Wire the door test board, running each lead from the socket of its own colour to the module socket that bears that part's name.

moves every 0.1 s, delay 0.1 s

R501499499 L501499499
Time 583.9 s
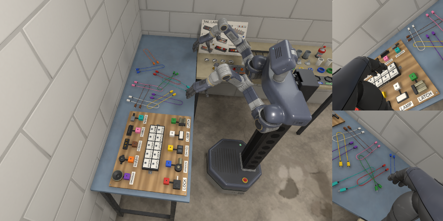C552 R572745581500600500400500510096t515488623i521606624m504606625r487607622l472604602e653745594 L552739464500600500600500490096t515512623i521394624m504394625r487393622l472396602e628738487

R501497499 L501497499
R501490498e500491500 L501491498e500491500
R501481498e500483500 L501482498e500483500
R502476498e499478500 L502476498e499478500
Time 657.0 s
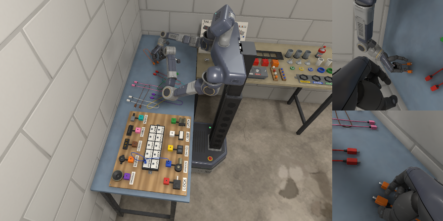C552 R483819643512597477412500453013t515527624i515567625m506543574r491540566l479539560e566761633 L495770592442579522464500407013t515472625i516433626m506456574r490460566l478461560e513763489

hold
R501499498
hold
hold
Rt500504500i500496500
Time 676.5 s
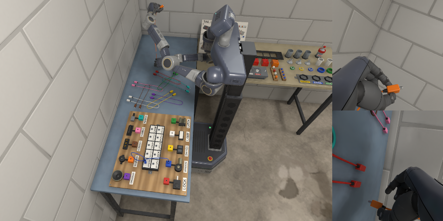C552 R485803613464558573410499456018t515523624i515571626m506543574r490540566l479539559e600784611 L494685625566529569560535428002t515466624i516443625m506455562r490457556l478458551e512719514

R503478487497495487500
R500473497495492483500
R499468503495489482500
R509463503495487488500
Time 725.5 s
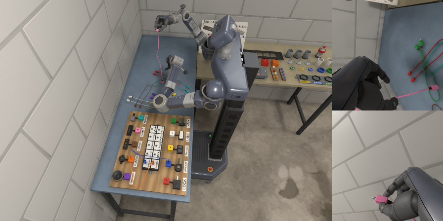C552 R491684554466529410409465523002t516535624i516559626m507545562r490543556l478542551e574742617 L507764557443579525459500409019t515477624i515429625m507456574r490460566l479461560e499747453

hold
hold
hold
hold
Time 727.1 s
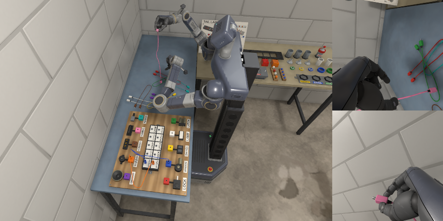C552 R491684554466529410409465523002t516535624i516559626m507545562r490543556l478542551e574742617 L507764557443579525459500409019t515477624i515429625m507456574r490460566l479461560e499747453

hold
hold
hold
hold
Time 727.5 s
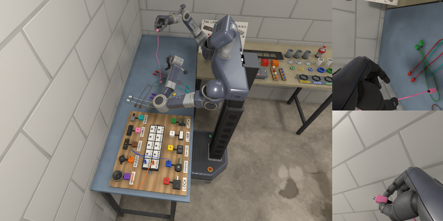C552 R491684554466529410409465523002t516535624i516559626m507545562r490543556l478542551e574742617 L507764557443579525459500409019t515477624i515429625m507456574r490460566l479461560e499747453

hold
hold
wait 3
L498508499501503501500
L495519498502506503500
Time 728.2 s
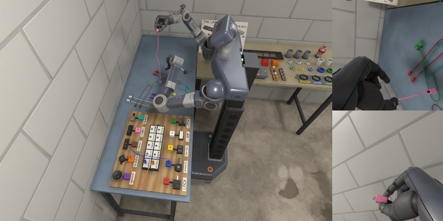C552 R491684554466529410409465523002t516535624i516559626m507545562r490543556l478542551e574742617 L507764557443579525459500409019t515477624i515429625m507456574r490460566l479461560e499747453

L490532497503509505500
L487544497504511506500
L489551498504509506500
L493553500504506506500
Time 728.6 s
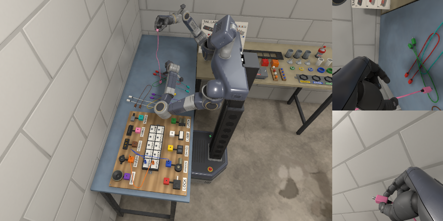C552 R491684554466529410409465523002t516535624i516559626m507545562r490543556l478542551e574742617 L503778557442574535448500415019t515477624i515429625m507456574r490460566l479461560e502756445

L497549502503502505500
R502499499 L498543503502499503500
L495532505501498502500e509512503
L491520507501498501500
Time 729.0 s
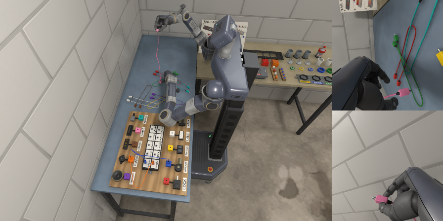C552 R492684554466529410409465523002t516535624i516559626m507545562r490543556l478542551e574742617 L500799559439568541445500417019t515477624i515429625m507456574r490460566l479461560e509768440

L487511508
L486506508
L490502506
L494501504
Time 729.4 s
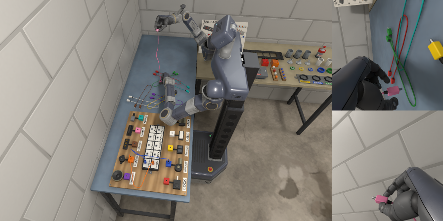C552 R491684554466529411409465523002t516535624i516559626m507545562r490543556l478542551e574742617 L494806563438567540446500416019t515477624i515429625m507456574r490460566l479461560e509768444

hold
hold
hold
hold
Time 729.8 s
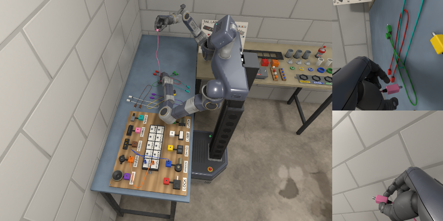C552 R492684554466529410409465523002t516535624i516559626m507545562r490543556l478542551e574742617 L493807564438567540446500416019t515477624i515429625m507456574r490460566l479461560e508766445

hold
hold
L502498498
L502497498500499501500
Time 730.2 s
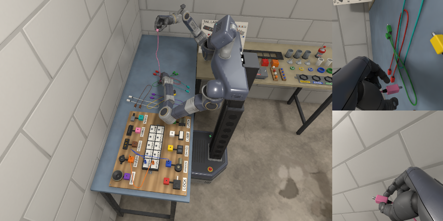C552 R491684553466529410409465523002t516535624i516559626m507545562r490543556l478542551e574742617 L493807564438567540446500416019t515477624i515429625m507456574r490460566l479461560e508766445

hold
L502499499500499500500
L501499499
hold
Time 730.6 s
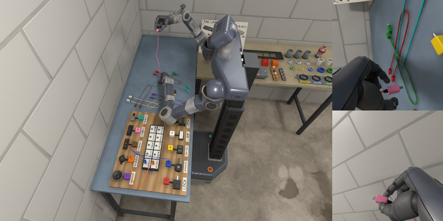C552 R492684553466529410409465523002t516535624i516559626m507545562r490543556l478542551e574742617 L493806564437567539447500415019t515477624i515429625m507456574r490460566l479461560e509767445

Lt500495500i500503500
Lt500494500i500504500
Lt500494500
Lt500495500i500504500
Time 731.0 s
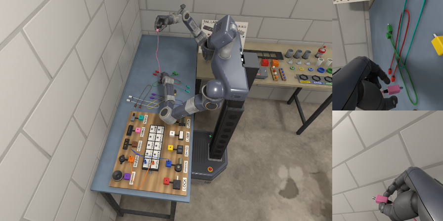C552 R491684554466529410409465523002t516535624i516559626m507545562r490543556l478542551e574742617 L493806564437567539447500415013t515473624i515432625m507456574r490460566l479461560e509767445

Lt500496500i500504500
Lt500496500
Lt500496500i500504500
Lt500496500i500504500
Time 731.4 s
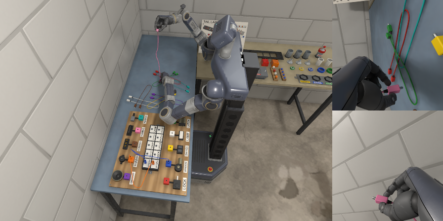C552 R491684554466529410409465523002t516535624i516559626m507545562r490543556l478542551e574742617 L493806564437567539447500415007t515468624i515436625m507456574r490460566l479461560e509767445

Lt500496500
Lt500495500i501504500
Lt500497499i500503499
Lt501490497i502510497m500500497r500499498l500499498
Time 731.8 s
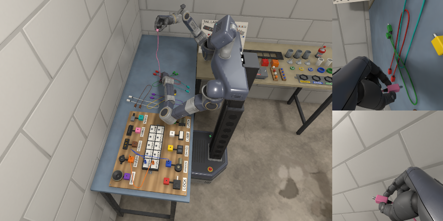C552 R491684554466529410409465523002t516535624i516559626m507545562r490543556l478542551e574742617 L493806564437567539447500415002t515465625i515438626m507456574r490460566l479461560e509767445

Lt502484494i503516494r500500497l500500497
Lt502482493i503517494m500500497l501500497
Lt502482493i503518493m500500497r500500497l501500497
Lm500500497r500500497
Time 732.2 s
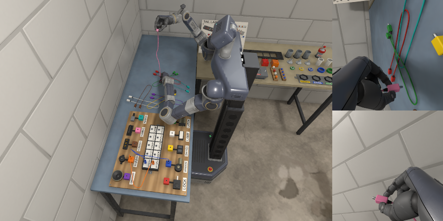C552 R491684554466529410409465523002t516535624i516559626m507545562r490543556l478542551e574742617 L493806564437567539447500415000t516463624i516440625m507456571r490460563l479461557e509767445

Lm500500497l500500498
Lm500500497r500500497l500500498
hold
R501500498501499501500 L501499497m500500497r500499497l500499498
R502503495504498503500 L499497491499498500500
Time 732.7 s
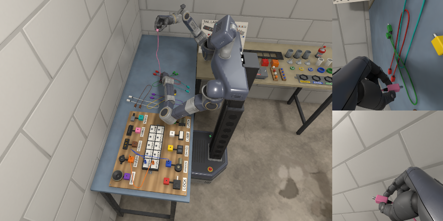C552 R491684554466529410409465523002t516535624i516559626m507545562r490543556l478542551e574742617 L493806564437567539447500415000t516463624i517440625m507456567r490460559l479461554e509767445

R502508492507497505500 L497493482497495499500m500500497l500499498
R502515488512494509500 L493488469495491499500m500500497r499499498
R502521483518492513500 L490485458494488498500
R503524480521491514500 L488483451493486498500
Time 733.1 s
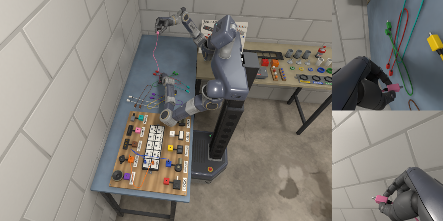C552 R492688551468536412411456514002t516535624i516559626m507545562r490543556l478542551e571746615 L491803556435569531454497411000t516463624i517440625m507456564r490459557l479460552e510769440

R503526480521490515500e489514492 L487481448492485498500m500499499r500498499l500499499
R503527480521490515500e490513492 L487481447492486497500
R504527480522490516500e490512492 L487481446493489497500
R505529479522490516500e491512492 L487482445495493496500
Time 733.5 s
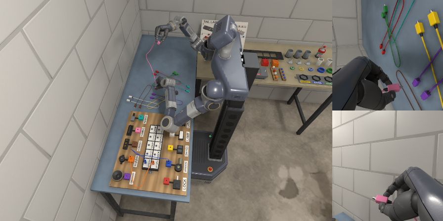C552 R493701543470556422424437484002t516535624i516559626m507545562r490543556l478542551e566752612 L485796533433574510473488404000t516463624i517440625m507455562r490457556l478459551e511769428

R505532478522490516500e493513492 L488483444497497495500
R506536477522491516500t499508498e496516490 L489482444498499495500
R507538476521491517500e499518489 L490482444498501495500
R507539476521491517500e501518490 L491481444497502495500
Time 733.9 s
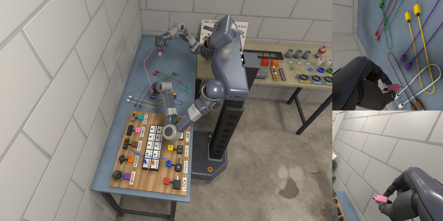C552 R494716534465571439445432452002t516535624i516559626m507545562r490543556l478542551e563759608 L480788508438578502478485404001t516463624i517440625m507455562r490457556l478458551e515765410

R507539477521491517500e501516489 L493480445497502496500
R507538477522491517500t501510497i502490496e500513491 L496480447496502497500t503483493
R507536477522491516500t501512496i502488495e498510493 L498481452495502497500
R507533477522492515500t501514495i502486495e495504496 L499485464496502498500
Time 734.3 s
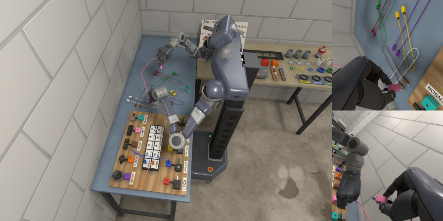C552 R496734525452577458471441425002t515535625i516559626m507545562r490543556l478542551e564766603 L477780484443582500475482405001t516463624i517440625m507455562r490457556l478458551e523758393

R507531477523492515500t502515494i503485494e491497499 L499490476497502499500
R507530477523491514500t502517494i503483494e487493501 L499495488
R507530478523491513500t502517494i503482493e483491500 L500498497
R507529479522492513500e480492498
